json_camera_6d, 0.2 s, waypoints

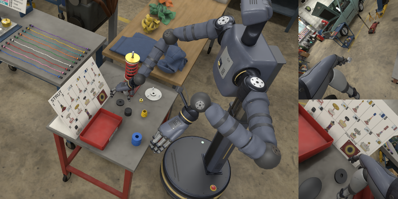R -186 -10 1915, -12 65 75, -97 -24 5, 96, tips 15 -12 123, 24 106 124, 6 107 125, -10 40 66, -21 40 59. L 60 157 1147, -11 64 76, 86 -32 40, 96, tips 15 12 123, 21 -106 124, 4 -106 125, -13 -107 122, -28 -104 102. Base. Camera 1512, 11 -65 -76
{"right": {"position": [-0.186, -0.010, 1.915], "rotation": [-0.209, 0.726, -0.655, -0.971, -0.235, 0.049], "gripper": 0.096, "thumb": [0.015, -0.012, 0.123], "index": [0.024, 0.106, 0.124], "middle": [0.006, 0.107, 0.125], "ring": [-0.010, 0.040, 0.066], "little": [-0.021, 0.040, 0.059]}, "left": {"position": [0.060, 0.157, 1.147], "rotation": [-0.495, -0.698, 0.517, 0.861, -0.316, 0.398], "gripper": 0.096, "thumb": [0.015, 0.012, 0.123], "index": [0.021, -0.106, 0.124], "middle": [0.004, -0.106, 0.125], "ring": [-0.013, -0.107, 0.122], "little": [-0.028, -0.104, 0.102]}, "base": [0.000, 0.000, 0.000]}

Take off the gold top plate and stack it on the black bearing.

{"right": {"position": [-0.175, -0.081, 1.846], "rotation": [-0.209, 0.726, -0.655, -0.971, -0.233, 0.052], "gripper": 0.096, "thumb": [0.015, -0.013, 0.123], "index": [0.024, 0.107, 0.124], "middle": [0.006, 0.107, 0.125], "ring": [-0.010, 0.040, 0.066], "little": [-0.021, 0.039, 0.060]}, "left": {"position": [0.061, 0.157, 1.148], "rotation": [-0.496, -0.698, 0.517, 0.861, -0.316, 0.399], "gripper": 0.096, "thumb": [0.015, 0.012, 0.123], "index": [0.021, -0.106, 0.124], "middle": [0.004, -0.106, 0.125], "ring": [-0.013, -0.107, 0.122], "little": [-0.028, -0.104, 0.102]}, "base": [0.000, 0.000, 0.001]}
